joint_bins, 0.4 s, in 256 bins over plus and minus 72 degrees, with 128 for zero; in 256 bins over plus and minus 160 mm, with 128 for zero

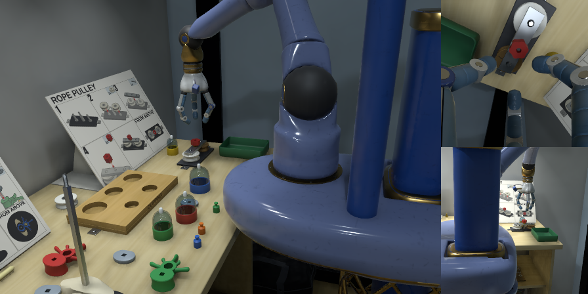R joints -107 -46 -128 95 -41 60 -4, 449 -302 137, -1 0 -100, 100 -6 -1, 46, tips 0 -31 146, 27 15 146, -27 15 146. Torso joints 588. Base. Camera -30 780 494, 32 -87 -36, -94 -33 -3

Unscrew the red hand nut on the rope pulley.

127 122 130 125 123 128 140 84 128 128 128 128 128 128 128 128 128 128 128 128 128
